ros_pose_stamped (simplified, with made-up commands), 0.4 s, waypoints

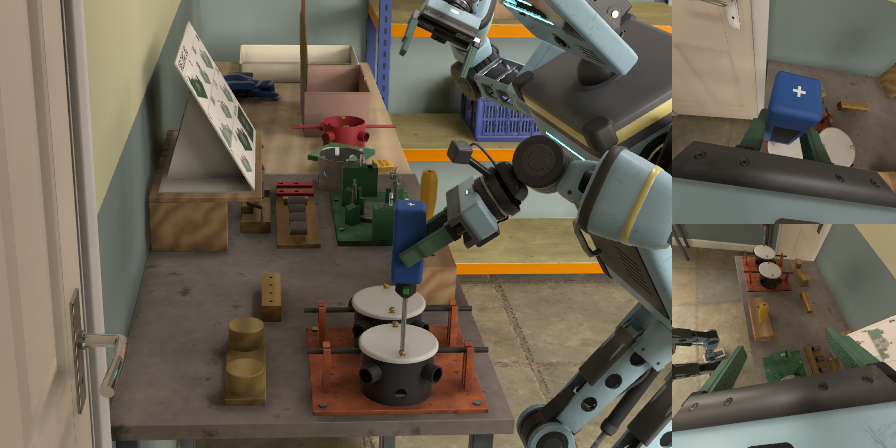R 323 -281 1171, 46 62 -64, 89 -24 40, 110. L 546 346 1066, 76 -23 -61, -29 -96 0, 42. Camera 950 1637 1630, -21 -91 -37, -98 22 2
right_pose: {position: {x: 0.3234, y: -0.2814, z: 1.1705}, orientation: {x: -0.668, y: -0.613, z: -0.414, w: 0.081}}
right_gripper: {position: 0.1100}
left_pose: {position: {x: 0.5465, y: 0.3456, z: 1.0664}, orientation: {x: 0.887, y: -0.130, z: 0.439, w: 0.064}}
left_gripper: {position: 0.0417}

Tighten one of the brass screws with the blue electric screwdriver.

right_pose: {position: {x: 0.3241, y: -0.2810, z: 1.1706}, orientation: {x: -0.668, y: -0.613, z: -0.414, w: 0.081}}
left_pose: {position: {x: 0.5475, y: 0.3465, z: 1.0619}, orientation: {x: 0.888, y: -0.131, z: 0.436, w: 0.060}}
left_gripper: {position: 0.0311}
